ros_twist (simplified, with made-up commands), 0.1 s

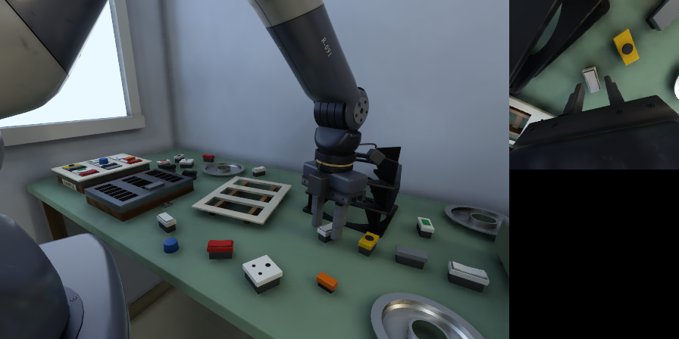R 528 20 831, 0 0 -100, -5 -100 0, 40. Base. Camera 181 -241 1085, 53 79 -32, 83 -56 1

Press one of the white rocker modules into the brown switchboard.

twist: {linear: {x: -0.007, y: 0.001, z: 0.002}, angular: {x: 0.00, y: 0.00, z: 0.00}}
gripper: {position: 0.013}
cmd_vel: {linear: {x: 0.000, y: 0.000}, angular: {z: 0.00}}
